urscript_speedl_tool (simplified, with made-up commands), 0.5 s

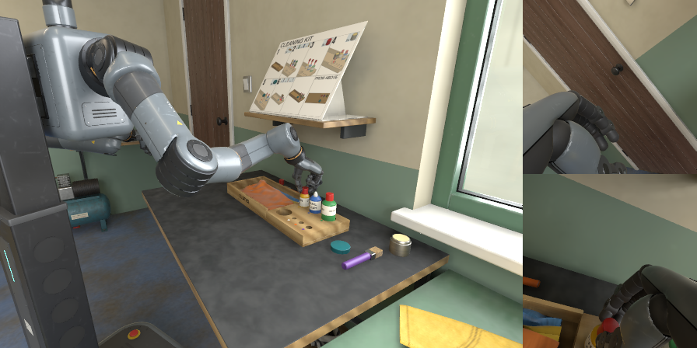R 142 317 884, -7 97 24, 96 0 28, 12, tips 16 31 123, 25 59 125, 6 61 124, -14 43 56. L -493 254 1233, 12 86 49, -21 50 -84, 25, tips 17 -26 123, 25 -67 124, 6 -67 124, -14 -67 121. Camera 417, 0 29 96, 100 1 0

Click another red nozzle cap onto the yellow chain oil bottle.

right: speedl(in_tool([0.000, 0.000, 0.000, 0.00, 0.00, 0.00]), a=5)
right: rq_move(209)
right: set_thumb([-0.009, -0.068, 0.027])
right: set_index([0.002, 0.039, 0.014])
right: set_middle([0.000, 0.037, 0.016])
right: set_ring([0.000, 0.000, 0.000])
left: speedl(in_tool([0.000, 0.000, 0.000, 0.00, 0.00, 0.00]), a=5)
left: rq_move(189)
left: set_thumb([0.000, 0.000, 0.000])
left: set_index([0.000, 0.000, 0.000])
left: set_middle([0.000, 0.000, 0.000])
left: set_ring([0.000, 0.000, 0.000])
